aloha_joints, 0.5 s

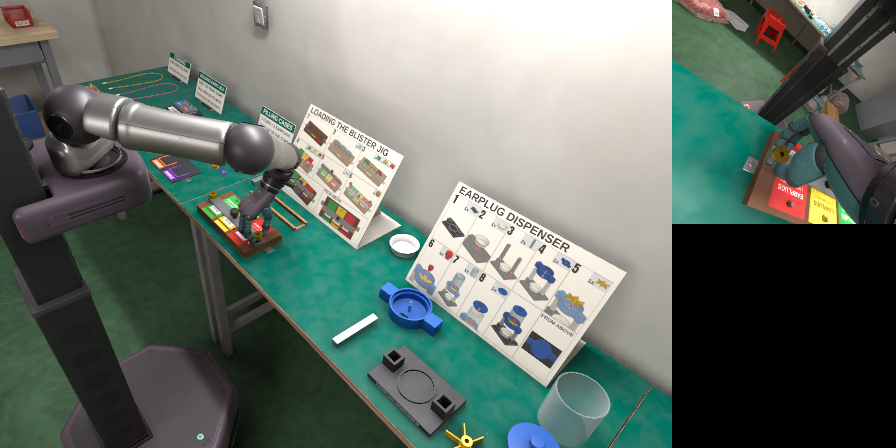R joints 50 94 58 88 110 -87 36, 397 -85 854, 0 0 -100, -100 6 0, 20, tips 16 29 124, 24 65 125, 6 63 125, -10 43 56, -22 42 51. Torso joints 857. Base. Camera -114 -956 1683, 54 57 -62, 76 -65 5
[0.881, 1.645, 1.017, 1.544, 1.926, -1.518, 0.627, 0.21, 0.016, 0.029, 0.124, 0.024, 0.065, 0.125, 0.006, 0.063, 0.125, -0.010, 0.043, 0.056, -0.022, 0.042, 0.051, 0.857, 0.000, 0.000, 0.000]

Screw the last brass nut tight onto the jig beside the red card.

[1.090, 1.702, 1.071, 1.544, 2.079, -1.327, 1.061, 0.05, 0.020, 0.048, 0.118, 0.022, 0.055, 0.122, 0.006, 0.056, 0.122, -0.010, 0.043, 0.056, -0.021, 0.041, 0.051, 0.860, 0.000, 0.000, 0.000]
